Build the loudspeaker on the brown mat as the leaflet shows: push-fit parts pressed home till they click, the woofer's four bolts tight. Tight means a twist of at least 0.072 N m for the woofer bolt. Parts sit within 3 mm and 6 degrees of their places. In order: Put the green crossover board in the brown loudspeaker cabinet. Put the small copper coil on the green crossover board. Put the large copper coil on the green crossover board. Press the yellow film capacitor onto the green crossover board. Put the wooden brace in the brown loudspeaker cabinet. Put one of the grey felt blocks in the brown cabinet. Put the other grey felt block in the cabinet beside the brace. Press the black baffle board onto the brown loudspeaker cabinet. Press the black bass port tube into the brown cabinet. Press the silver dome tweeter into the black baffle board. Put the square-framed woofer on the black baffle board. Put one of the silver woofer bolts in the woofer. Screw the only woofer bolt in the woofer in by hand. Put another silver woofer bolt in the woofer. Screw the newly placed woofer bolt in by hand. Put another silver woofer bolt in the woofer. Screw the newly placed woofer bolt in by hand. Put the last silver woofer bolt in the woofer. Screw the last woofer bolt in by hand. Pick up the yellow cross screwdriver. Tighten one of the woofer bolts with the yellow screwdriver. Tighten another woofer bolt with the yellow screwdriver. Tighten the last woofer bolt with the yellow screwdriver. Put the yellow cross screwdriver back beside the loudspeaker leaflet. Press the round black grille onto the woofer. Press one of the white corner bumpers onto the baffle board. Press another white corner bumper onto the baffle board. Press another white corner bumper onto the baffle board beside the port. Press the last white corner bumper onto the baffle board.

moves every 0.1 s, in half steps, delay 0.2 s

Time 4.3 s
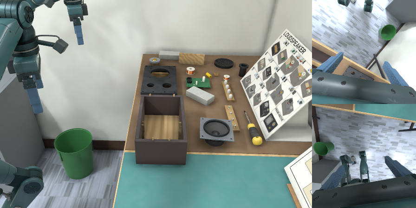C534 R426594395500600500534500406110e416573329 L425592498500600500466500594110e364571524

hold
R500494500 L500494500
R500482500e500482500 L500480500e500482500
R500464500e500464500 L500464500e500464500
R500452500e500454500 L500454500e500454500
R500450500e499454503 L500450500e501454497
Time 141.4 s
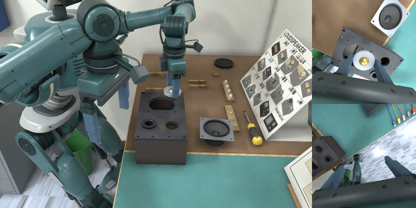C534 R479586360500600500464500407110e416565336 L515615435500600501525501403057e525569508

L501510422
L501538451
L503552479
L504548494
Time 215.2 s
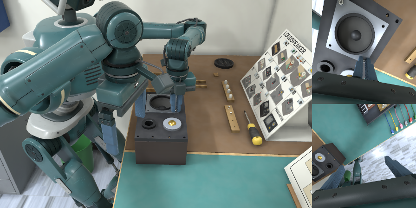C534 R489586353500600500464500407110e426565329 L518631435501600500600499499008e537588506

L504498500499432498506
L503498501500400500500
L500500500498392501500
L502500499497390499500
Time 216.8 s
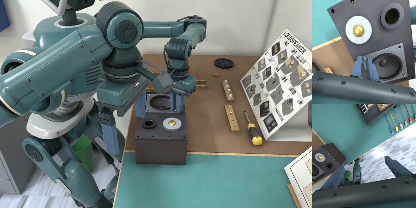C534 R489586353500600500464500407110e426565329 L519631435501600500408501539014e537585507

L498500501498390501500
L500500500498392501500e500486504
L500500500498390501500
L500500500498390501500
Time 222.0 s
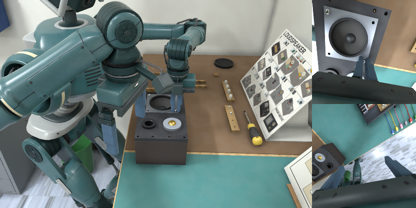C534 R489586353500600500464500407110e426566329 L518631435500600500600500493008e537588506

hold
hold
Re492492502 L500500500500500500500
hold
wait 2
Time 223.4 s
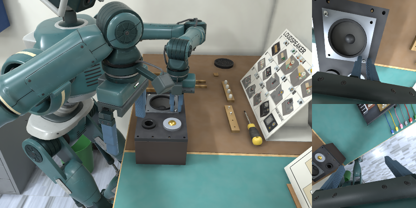C534 R489586353500600500464500407110e426565329 L518628435501600500600499494014e537587506

L544498523500420500506
L551510529500406500500
L554514530500402500500
L554514530500402500500
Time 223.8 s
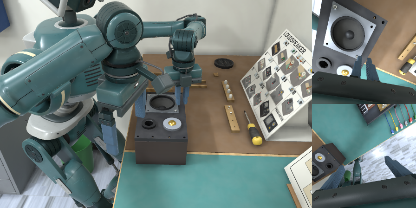C534 R489586353500600500464500407110e426565329 L525625439501600500593499537019e537585512

L554516530500402500500
L554514530499400498500
L551514529499402498500
L551514529500402500500
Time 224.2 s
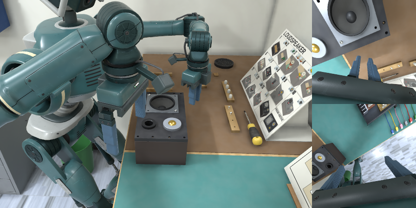C534 R489586353500600500464500407110e426565329 L538629447501600501534499594020e536587520

L551514529500402500500
L553514528500402500500e496498520
L553514528500402500500
L554512530499402498500
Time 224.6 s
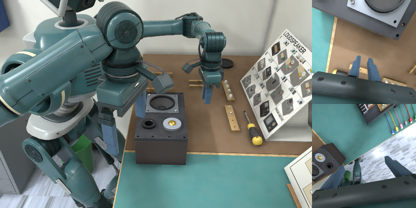C534 R489586353500600500464500407110e426565329 L548632452500600502470499595020e536588525

L551514529499402498500
L551514529500402500500
L553514528500402500500
L554514530500402500500
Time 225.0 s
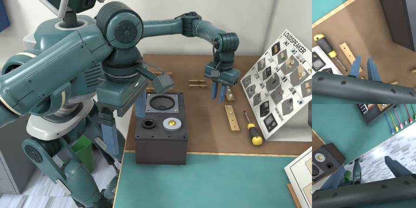C534 R489586353500600500464500407110e426565329 L561635459499600501409499542020e535589528

L551516529500404500500
L548520526499410498500
L539526522499428498500
L521536512500460500500
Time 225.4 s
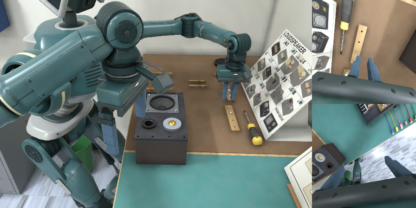C534 R489586353500600500464500407110e426565329 L572639466499600500404499472020e535591529

L506534504500488500500
L501520497
hold
hold
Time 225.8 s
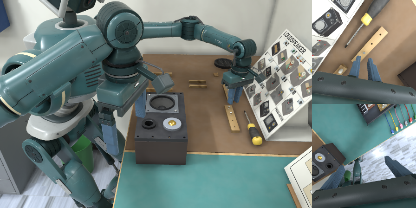C534 R489586353500600500464500407110e426565329 L575645467499600500411499455020e534594530

hold
Re496490497 L500524500499500498500e499500503
L500548500501500497500
L500556500
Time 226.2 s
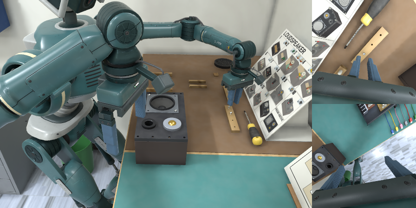C534 R489586353500600500464500407110e426565329 L575648467500600500410500455020e534594530

L500548500
L500524500499502498500
hold
hold
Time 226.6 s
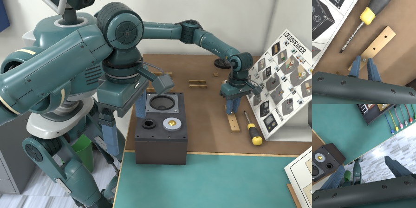C534 R489586353500600500464500407110e425564329 L575656467500600501410501456020e534597529

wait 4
L500500500500500500480
hold
hold
hold
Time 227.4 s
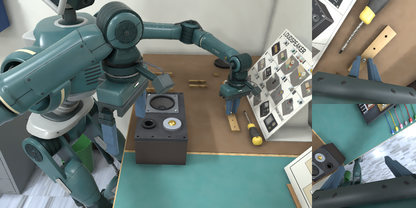C534 R489586353500600500464500407110e425564329 L575656467501600500410501456009e534597530

hold
hold
L500496500
L500472500
L500444500
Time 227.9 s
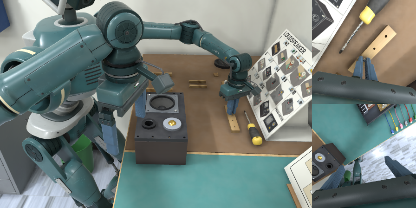C534 R489586353500600500464500407110e425564329 L575655467501600500410501456008e534597530

L499418498500498500500
L495406498500494500500
L476414491500486500500
L457432483501476502500
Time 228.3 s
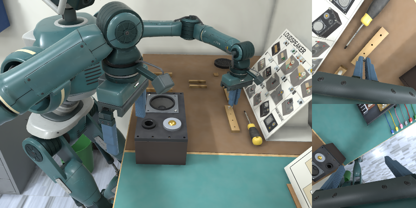C534 R489586353500600500464500407110e425564329 L574640467501600500411501455008e534590530

L433452474501460502500
L414470467501450502500
L403482464500444500500
L400484461498440501500
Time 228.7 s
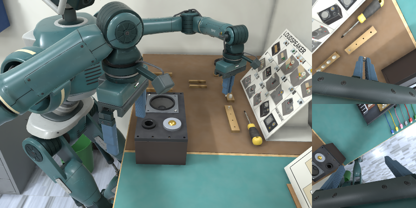C534 R489586353500600500464500407110e425564329 L561629461501600500427501432008e534586530

L399484459499440503500
L400486461499440503500
L400486461501440502500e507484468
L400484461501440502500e507480459
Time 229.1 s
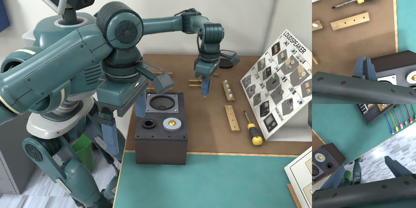C534 R489586353500600500464500407110e425564329 L539625453501600500463500407008e535585526

L400484461500440500500e506478446
L400486461498440501500e503478441
L400486461499440503500
L401486463499440503500
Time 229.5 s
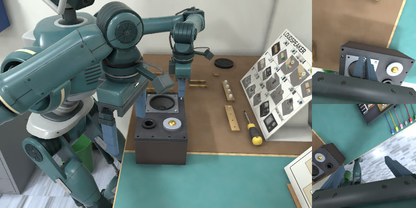C534 R489586353500600500464500407110e425564329 L517622444501600500507500400008e537580515

L405490463501442502500
L417498468501450502500
L449518480498468501500
L481532491498486501500
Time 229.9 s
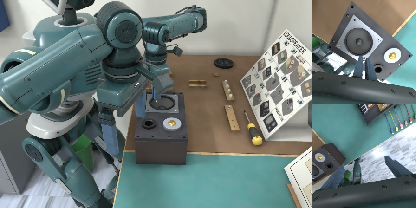C534 R489586353500600500464500407110e425564329 L497620436501600501547500412008e535574499

L497526499
hold
hold
hold
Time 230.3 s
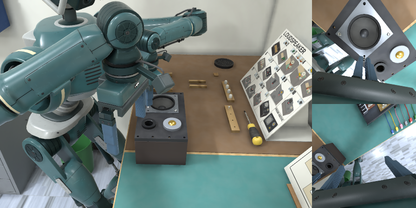C534 R489586353500600500464500407110e425564329 L495624435500600500552500415008e535576497

hold
L502500499
hold
L499502498
L499504498
L500506500
L500510500
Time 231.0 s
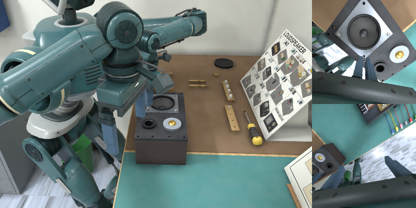C534 R489586353500600500464500407110e425564329 L495625435500600500552500415008e535576497

L500512500
L500512500
L500512500
L500510500
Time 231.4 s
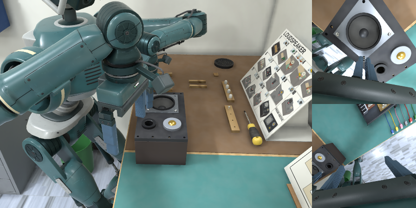C534 R489586353500600500464500407110e425564329 L495627435500600500552500415008e535578497

L500508500
L500508500
L500510500
L500510500
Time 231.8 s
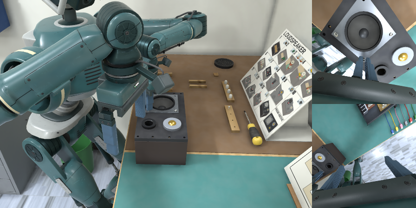C534 R489586353500600500464500407110e425564329 L495629435500600500552500415008e536579497

L500508500
L500500500
hold
hold
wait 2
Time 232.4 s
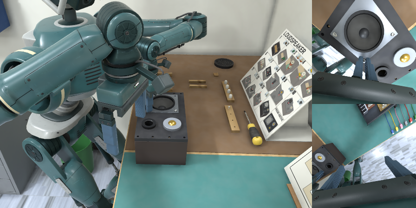C534 R489586353500600500464500407110e425564329 L495630435500600500552500415008e536579497

hold
L502500499500508500500
L502500499500546500500
L502500499499584498500
L501500502499602498500
L501500502500606500500
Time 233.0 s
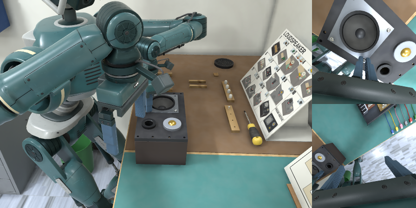C534 R489586353500600500464500407110e425564329 L495630435500600500521500402008e536581497

L501500502500608500500
L501500502500608500500
L502500504502608499500
L502500504501606497500
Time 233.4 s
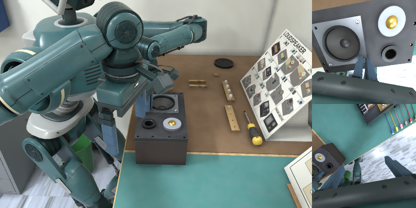C534 R489586353500600500464500407110e425564329 L495630435500600500436500423008e536583497

L502500504499606498500
L504500503502608499500
L504500505502608499500
L504500505502608499500
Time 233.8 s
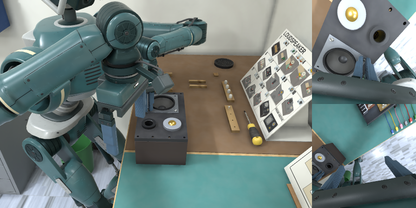C534 R489586353500600500464500407110e425564329 L494630435500600499402500482008e536585497

L504500505501608497500
L506500504501608497500
L506500504501606497500
L506498504501606497500
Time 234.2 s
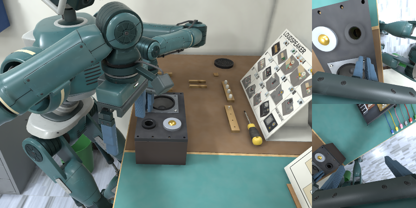C534 R489586353500600500464500407110e425564329 L494631435500600499420500560008e536588497

L508498503501606497500e500496500
L507498501503606496500e501474502
L507498501501606497500
L507498501501606497500
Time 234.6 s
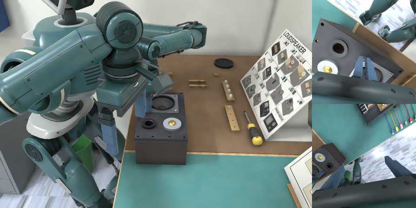C534 R489586353500600500464500407110e425564329 L494631435500600500497500600008e536586497

L507498501501606497500
L506498499500608496500
L506498499498608496500
L506498499499606498500
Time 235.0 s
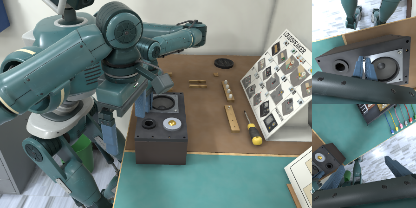C534 R489586353500600500464500407110e425564329 L494631435500600500563500578008e536587496

L506498499501606497500
L504498500501606497500
L504498498499608498500
L504498498499600498500
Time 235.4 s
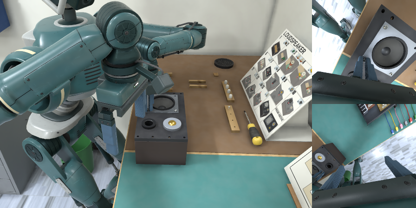C534 R489586353500600500464500407110e425564329 L494631435500600500600500509008e536589496

L504498498499562498500
L504498498499514498514
L504498498499458498506e500488500
L503498501500414500500
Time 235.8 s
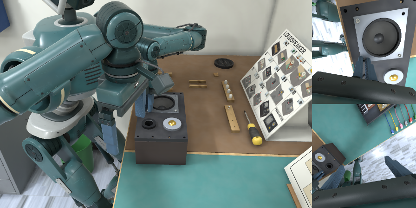C534 R489586353500600500464500407110e425564329 L495631435500600500593500464011e536590495

L500500500500392500500
L500500500500390500500
L500500500500390500500
L500500500500392500500
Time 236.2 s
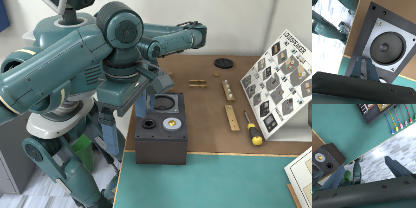C534 R489586353500600500464500407110e425564329 L495630435501600500594499535014e536588496

L500500500500392500500
L498500501498390501500
L498500501498390501500
L500500500500392500500
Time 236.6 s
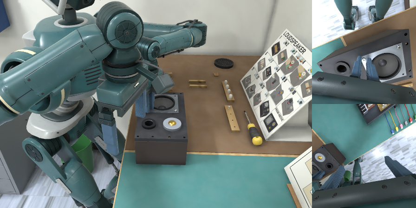C534 R489586353500600500464500407110e425564329 L495630435501600500538500592014e536586496

L500500500500390500500
L500500500500390500500
L500500500500390500500e499482503
L500500500498390501500
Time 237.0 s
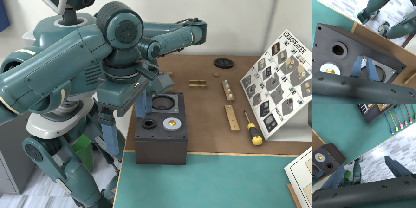C534 R489586353500600500464500407110e425564329 L495630435501600500450500586014e536584496

L500500500498390501500
L500500500501390502500
L500500500500390500500
L500500500500390500500
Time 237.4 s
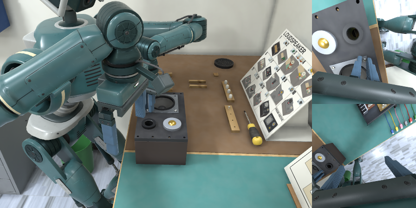C534 R489586353500600500464500407110e426565329 L495630435500600500405500531014e536581497

L500500500500390500500
L500500500500390500500
L500500500500392500500
L500500500500390500500
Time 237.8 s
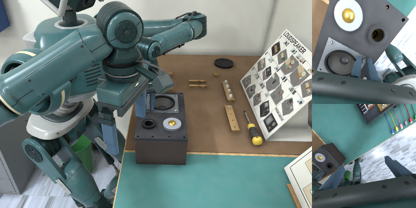C534 R489586353500600500464500407110e426565329 L495630435500600500418500443014e535579497

L500500500498390501500
L500500500500392500500
L500500500500390500500
L500500500500390500500
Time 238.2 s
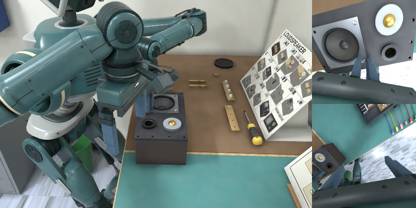C534 R489586353500600500464500407110e426565329 L495630435500600500476500403014e535576498

L500500500500390500500
L500500500500400500500
L500500500500436500500
hold
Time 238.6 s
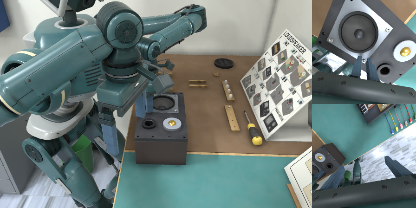C534 R489586353500600500464500407110e426565329 L495630435501600500553499415014e534572498

hold
L500500500500500500500
hold
hold
L500500500500500500486
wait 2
